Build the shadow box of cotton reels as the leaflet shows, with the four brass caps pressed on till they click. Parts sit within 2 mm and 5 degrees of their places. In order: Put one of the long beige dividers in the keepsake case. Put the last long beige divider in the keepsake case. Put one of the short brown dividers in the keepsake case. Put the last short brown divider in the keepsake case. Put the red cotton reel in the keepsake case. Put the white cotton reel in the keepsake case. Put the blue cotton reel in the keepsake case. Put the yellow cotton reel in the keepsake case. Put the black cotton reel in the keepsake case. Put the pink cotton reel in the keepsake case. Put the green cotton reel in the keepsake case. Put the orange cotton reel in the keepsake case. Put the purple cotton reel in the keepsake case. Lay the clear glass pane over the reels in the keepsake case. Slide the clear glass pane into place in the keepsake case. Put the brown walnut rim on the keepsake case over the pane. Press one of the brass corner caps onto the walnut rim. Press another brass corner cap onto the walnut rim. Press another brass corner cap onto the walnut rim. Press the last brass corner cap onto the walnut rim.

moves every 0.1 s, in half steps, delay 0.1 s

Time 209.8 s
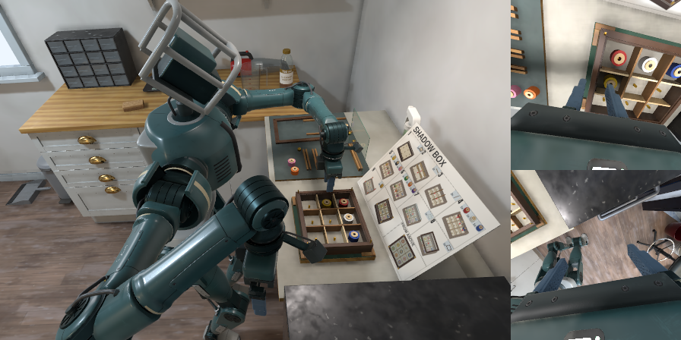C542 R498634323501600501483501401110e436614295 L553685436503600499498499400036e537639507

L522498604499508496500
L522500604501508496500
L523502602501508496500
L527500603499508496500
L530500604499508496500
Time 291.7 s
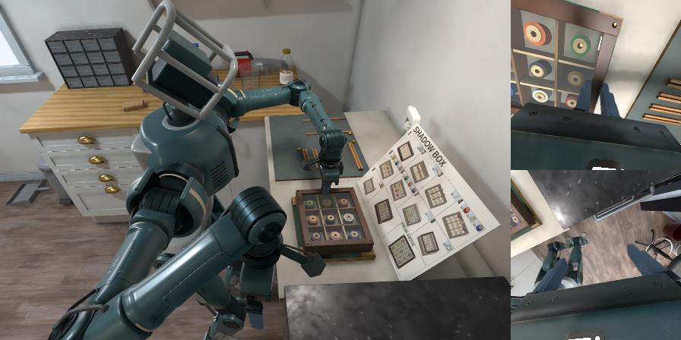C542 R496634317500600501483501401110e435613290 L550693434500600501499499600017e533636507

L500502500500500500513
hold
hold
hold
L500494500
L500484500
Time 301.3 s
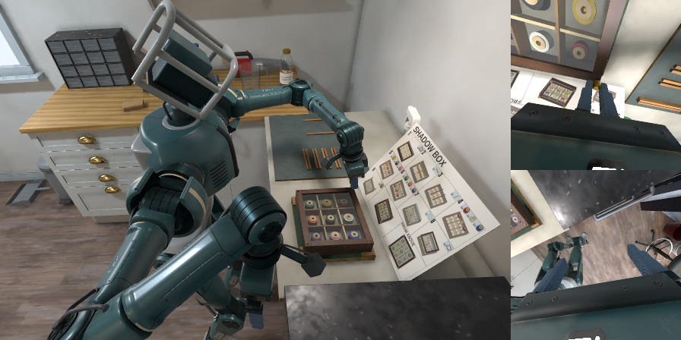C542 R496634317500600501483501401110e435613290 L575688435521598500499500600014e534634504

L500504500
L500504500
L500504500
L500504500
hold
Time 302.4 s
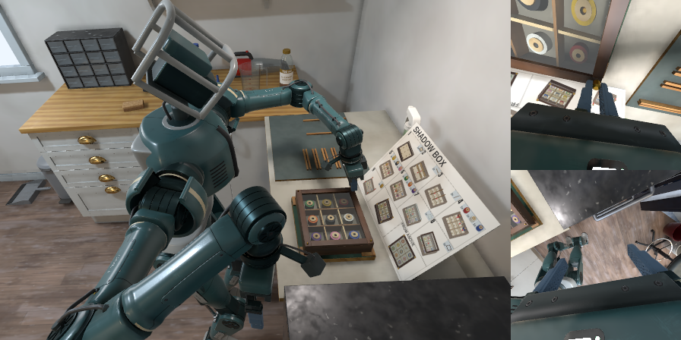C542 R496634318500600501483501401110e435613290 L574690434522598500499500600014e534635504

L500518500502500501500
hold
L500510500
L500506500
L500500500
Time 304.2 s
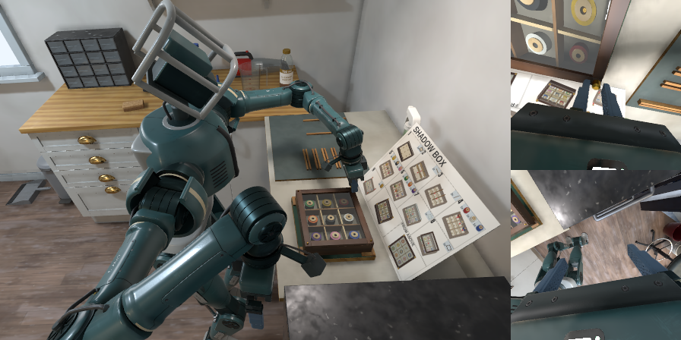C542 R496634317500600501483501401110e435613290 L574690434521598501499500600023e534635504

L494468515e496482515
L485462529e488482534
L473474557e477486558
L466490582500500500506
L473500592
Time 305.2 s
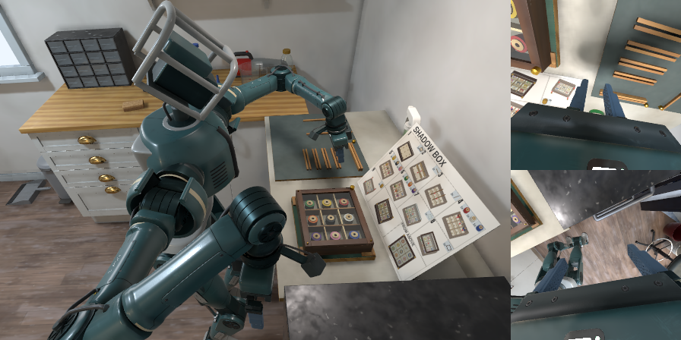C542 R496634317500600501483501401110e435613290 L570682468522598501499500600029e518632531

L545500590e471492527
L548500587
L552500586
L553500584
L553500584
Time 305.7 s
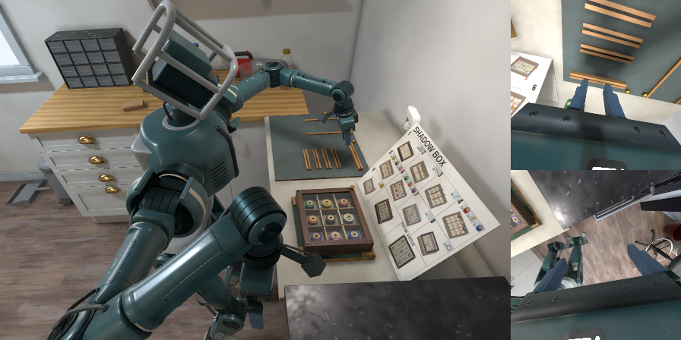C542 R496634317500600501483501401110e435613290 L582682492521598501499500600029e511631538

L553498584
L553498584
L552504581e518494487
L539522559
L526540539
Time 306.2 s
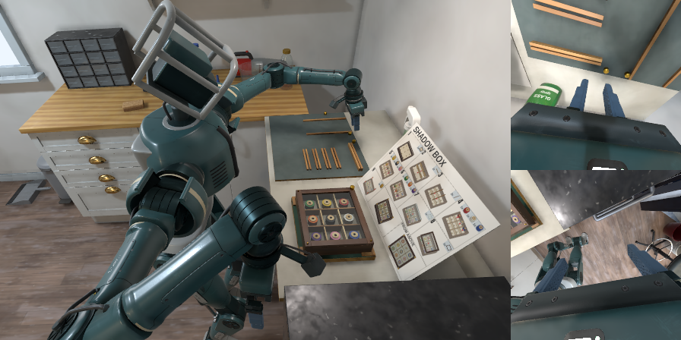C542 R496634318500600501483501401110e435613290 L595683514520598501499500600029e513631536

L512552518
L505550506
L502536501
L501522498
L499512498
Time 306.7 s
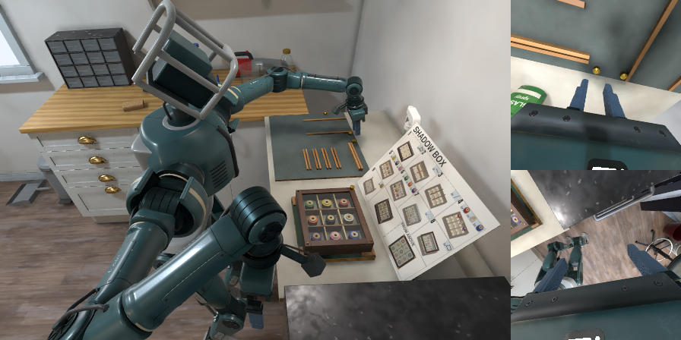C542 R496634318500600501483501401110e435613290 L600695521521598501499499600029e515635534

hold
hold
hold
L500510500
L500522500
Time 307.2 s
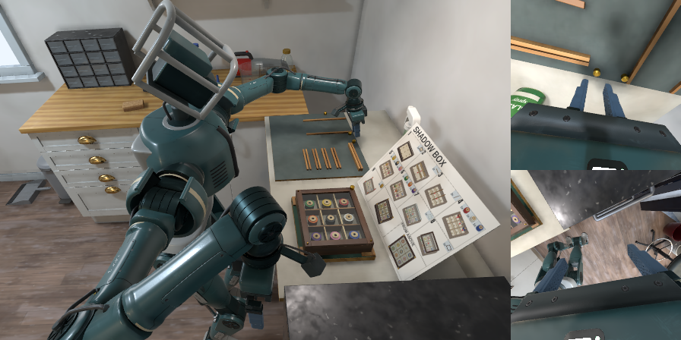C542 R496634317500600501483501401110e435613290 L600696521521598501499499600029e515636534

L500534500
L500542500
L500536500
L500524500
L500510500
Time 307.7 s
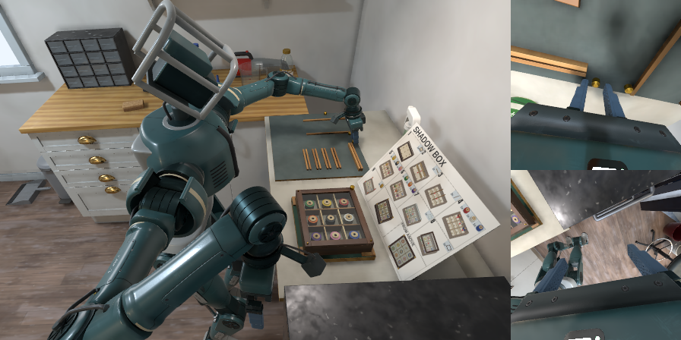C542 R496634318500600501483501401110e435613290 L600705521521598501499499600029e515639533

hold
hold
L500500500500500500471
hold
hold
hold
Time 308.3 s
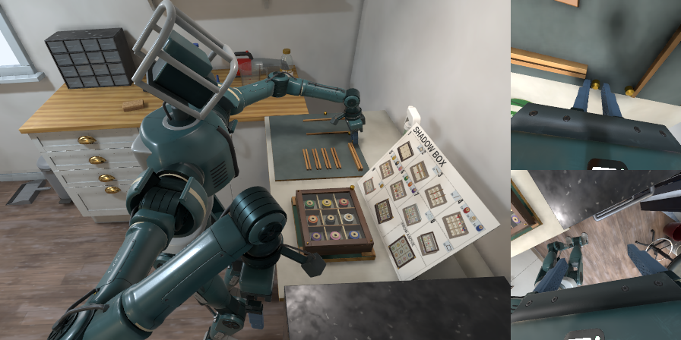C542 R496634317500600501483501401110e435613290 L600706521521598501499499600018e515639533

hold
hold
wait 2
L500488500
L500474500
L500454500
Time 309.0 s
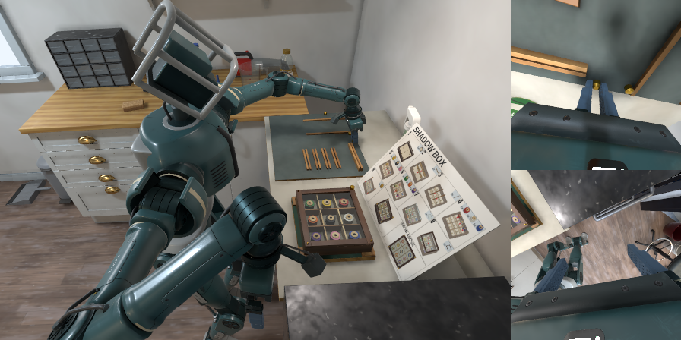C542 R496634318500600501483501401110e435613290 L600705521521598501499499600014e515639533

L499434498
L490414491e490466512
L480408484499500502500e490462514
L460424466
L442446448
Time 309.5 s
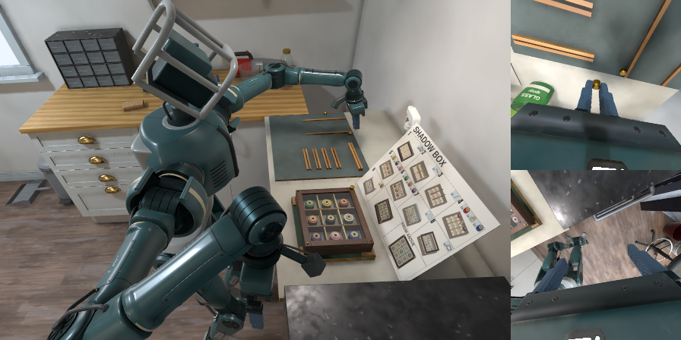C542 R496635317500600501483501401110e435613290 L597684518521598501499499600014e513632536

L431470436
L426490431
L425500427
L428502423
L438502418
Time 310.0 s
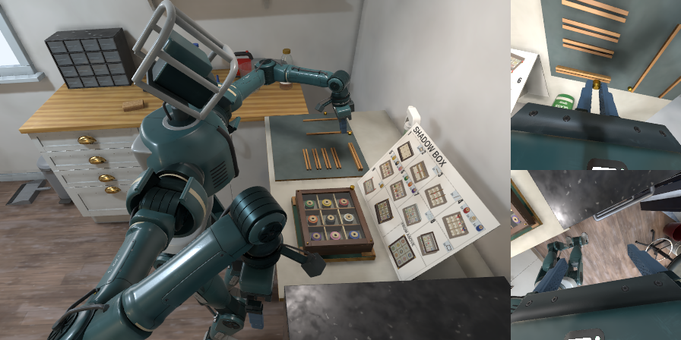C542 R496634318500600501483501401110e435613290 L577678500521598501499499600014e505630542

L449502410
L462502402e539496474
L471502398e548494462
L480500396e554496451
L488500397e558496442
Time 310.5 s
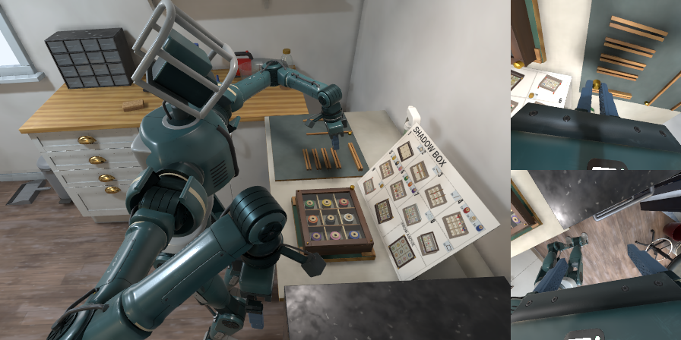C542 R496634317500600500483501401110e435613290 L566678474521598501499499600014e512630537

L497500395
L503500397
L509500396
L513500398
L513500398
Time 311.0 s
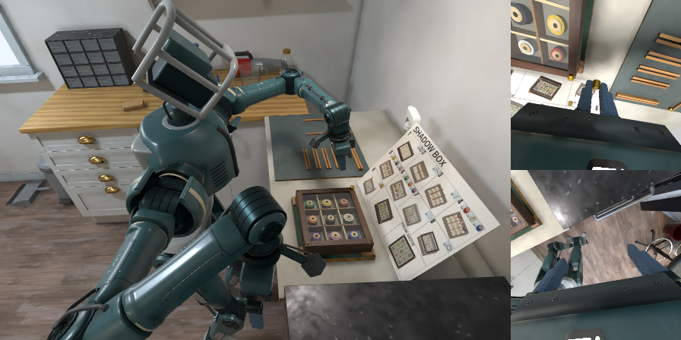C542 R496634318500600500483501401110e435613290 L567678445521598501499500600014e528629518

L513500398e537494407
L513500396e530492404
L513500398e523496405
L512500399e514496402
L515500398
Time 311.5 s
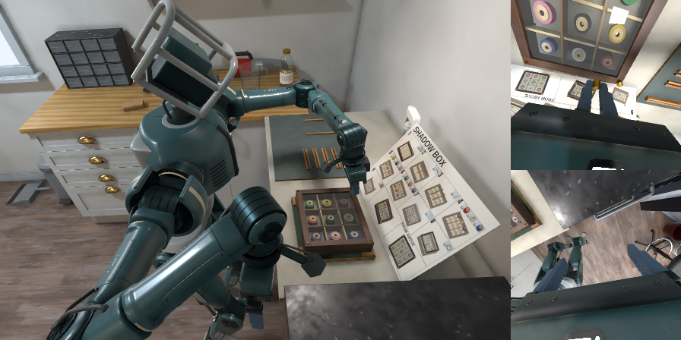C542 R496634317500600500483500401110e434613290 L570678416520598501499500600014e538628491

L515500398
L513498398
L511504403
L513508410
L511518432
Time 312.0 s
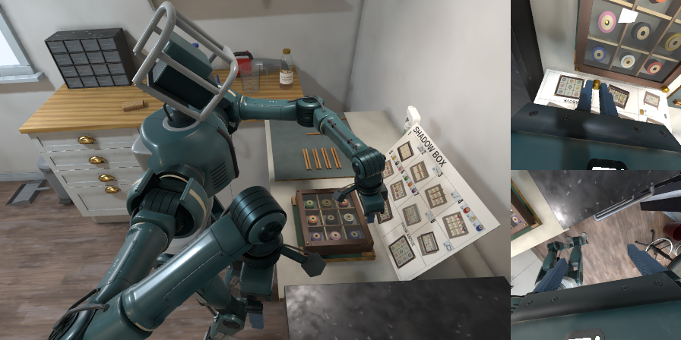C542 R496634317500600501483501401110e435613290 L574679389520598501498499600014e537628462

L508528459
L505526483e493506481
L502520494
L500512500
hold
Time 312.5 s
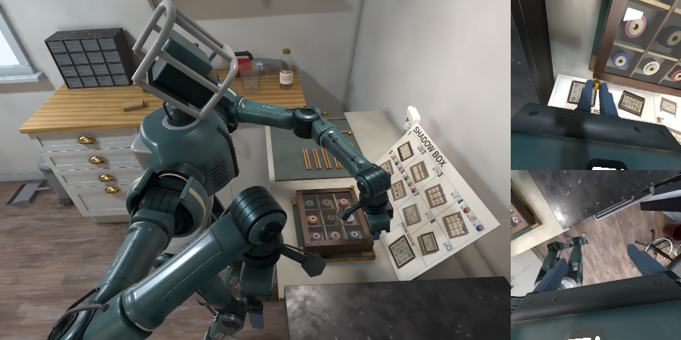C542 R496634318500600500483501401110e435613290 L575685381521598501499500600014e534631449

hold
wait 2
L502506499
L502514499501500498500
L501516498
L500514500
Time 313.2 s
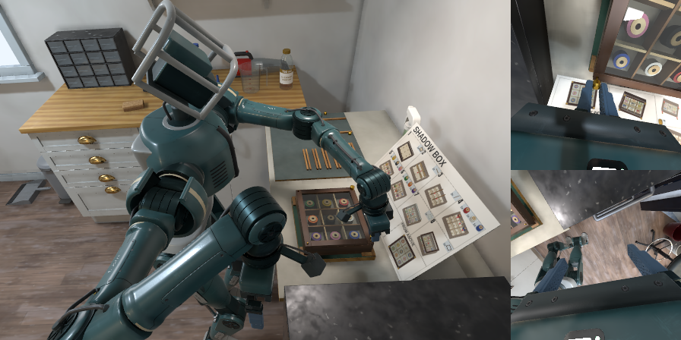C542 R496634317500600501483501401110e435613290 L575686381521598500499500600014e533632449

L502510501
L502506501
L500502500
hold
hold
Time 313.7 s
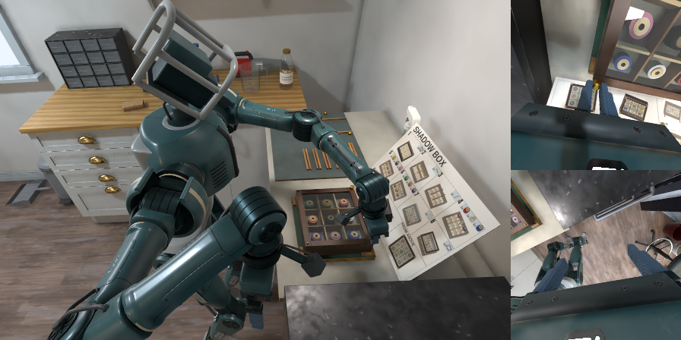C542 R496634317500600501483501401110e435613290 L575689381522598501499500600014e533633449

L500506500
L500512500
L500514500
L500516500
hold
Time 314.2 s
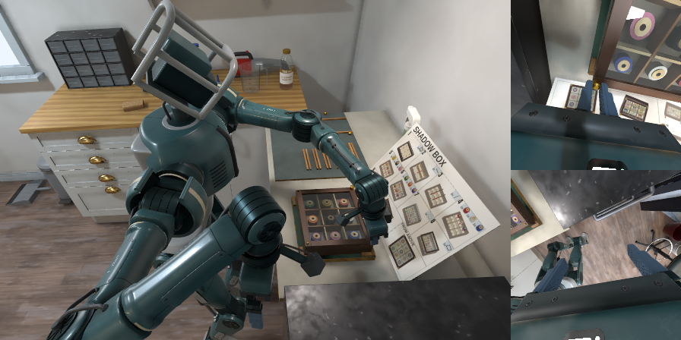C542 R496634318500600501483501401110e435613290 L575690381522598500499500600014e533634449

hold
L500508500
L500504500
L500498500
L500494500
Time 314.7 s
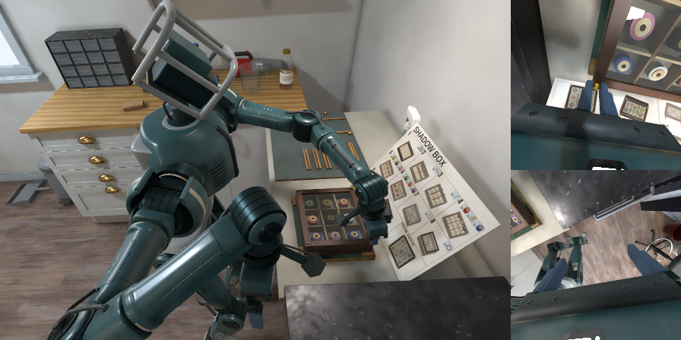C542 R496634318500600501483501401110e435613290 L575690381522598500499500600014e533634449

L500492500
hold
hold
hold
L500498500
L500502500500500500510
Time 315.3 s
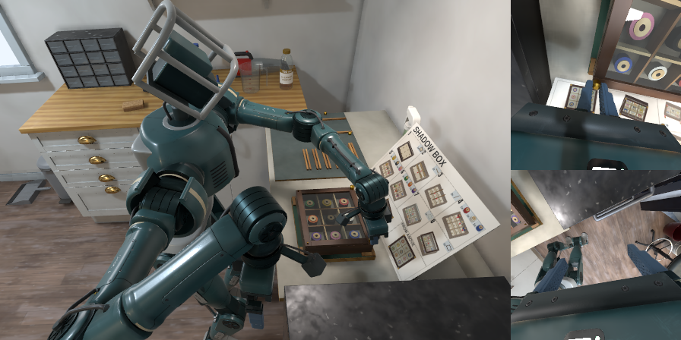C542 R496634317500600501483501401110e435613290 L575690381522598500499500600014e533634449

L500502500500500500509
hold
hold
L500500500
L500488500
L499474504
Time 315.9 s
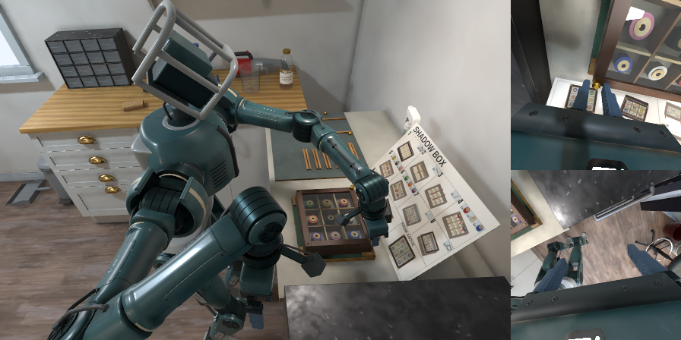C542 R496634317500600501483501401110e435613290 L575690381522598500499500600023e533634449

L497458518500496500500
L495448538502490499500
L493460569502482499500e520474568
L489478597502476499506e523480592
L487492611503472497500
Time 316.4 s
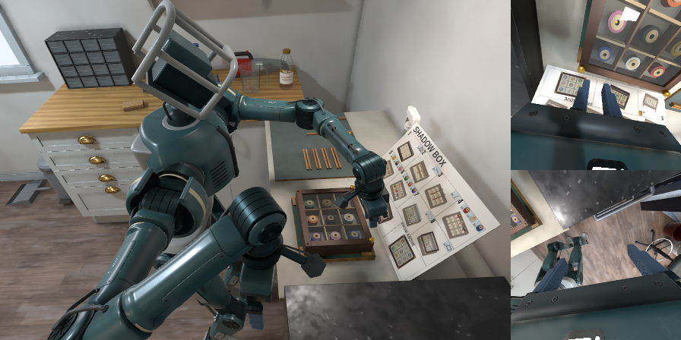C542 R496634317500600501483501401110e435613290 L574679392523597504489499599023e536628458

L487498611505472497500
L487502609504472499500
L487502611504472499500
L486502613505472497500e491494591
L486502613503470497500
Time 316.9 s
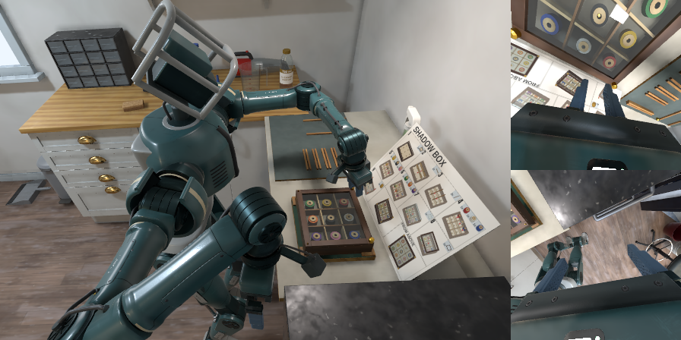C542 R496634317500600501483501401110e435613290 L571678419524596512466497594029e539628485

L487500611503470497500
L487500609504472499500
L487502611504472499500
L487502611505472497500
L487500611505470497500e459496578
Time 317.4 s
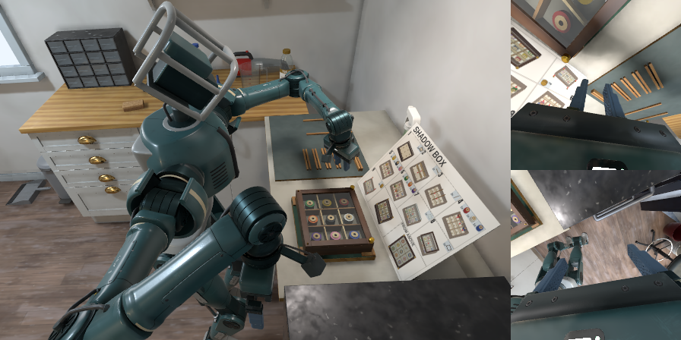C542 R496634317500600501483501401110e435613290 L567678450523595521442496581029e532628510

L490500607503472497500e453496576
L496500609503472497500e451500569
L500502610504472499500e451502561
L508500609505472497500e451500555
L517500609503472497500
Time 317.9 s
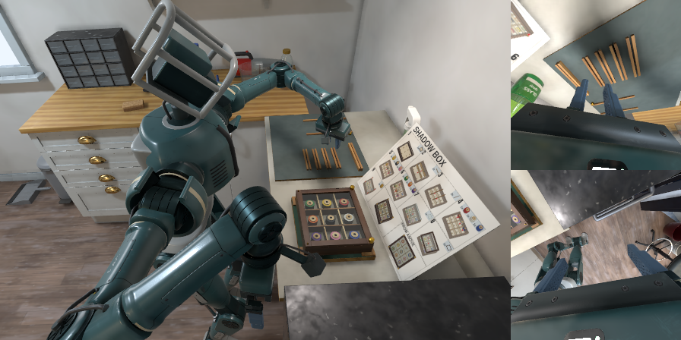C542 R496634317500600501483501401110e435613290 L565678483518594530420496560029e519628530

L526498605503474497500
L537498602503474497500
L548500595503474497500
L558500589503476497500
L567500584503480497500e514494487
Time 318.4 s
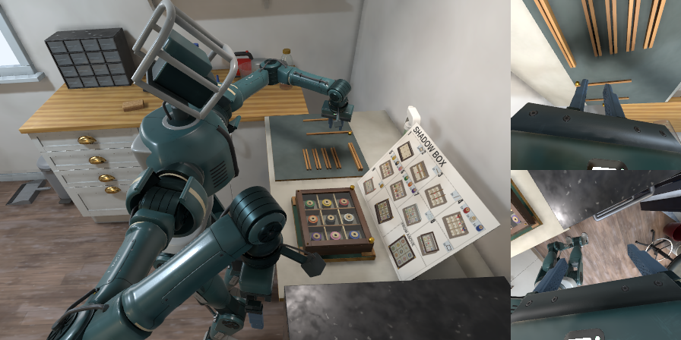C542 R496634318500600501483501401110e435613290 L575678511512592536407497538029e510629539

L572500577503482497500
L575506573503482497500
L572518569503482497500
L559536556503486497500
L544552542503490497500
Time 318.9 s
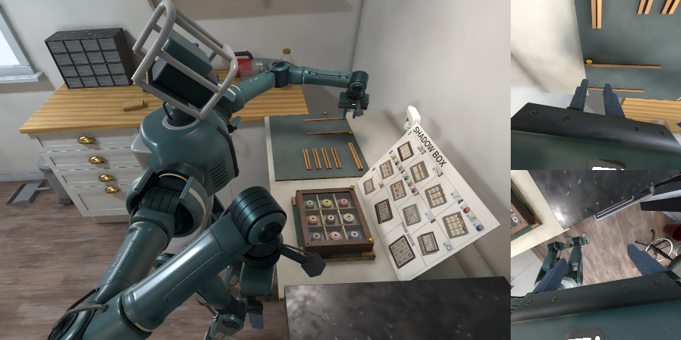C542 R496634317500600501483501401110e435613290 L593681533506591540402498520029e517629532

L525558522501494496500
L513556506
L507542498
L502526499
L501512498
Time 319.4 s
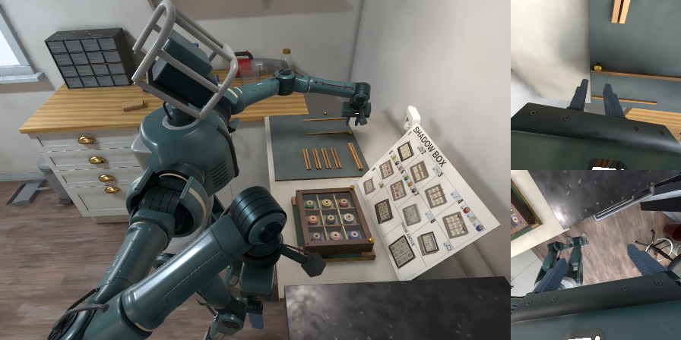C542 R496634318500600501483501401110e435613290 L598694537506591541401499516029e521635527

hold
hold
L500500500
L500502500
L500510500
L500522500
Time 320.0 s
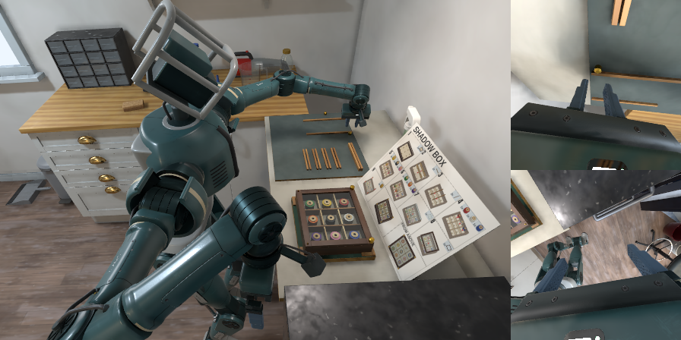C542 R496634317500600501483501401110e435613290 L598696537507591541401500517029e521635527

L501534498e506506493
L501542498
L500534500
L498522499
L500510500
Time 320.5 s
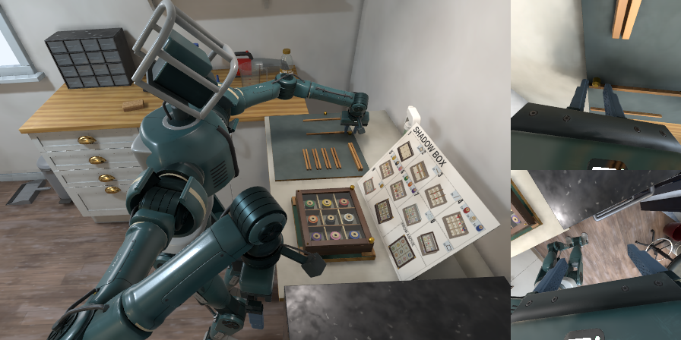C542 R496634317500600501483501401110e435613290 L598705537506591541401500517029e522638526

hold
hold
L500498500500500500471
hold
hold
hold
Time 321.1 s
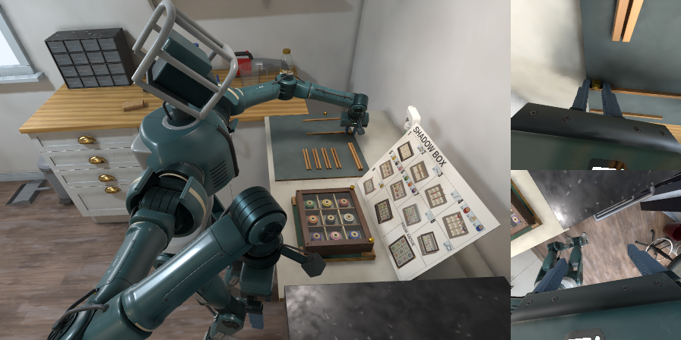C542 R496634317500600501483501401110e435613290 L598705537507591541401500517024e522639525

hold
hold
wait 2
L500490500
L500476500
L500452500
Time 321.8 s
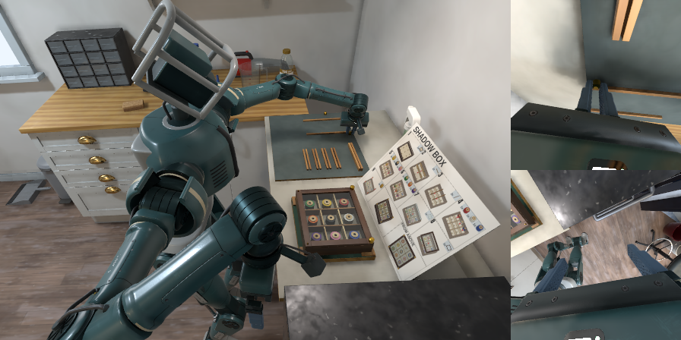C542 R496634318500600501483501401110e435613290 L598704537507591541401500517014e522638526

L499430498
L494412486499504502500
L487410471499510502500
Re500500500 L477424450500518500500e481466522
L467448428500526500500
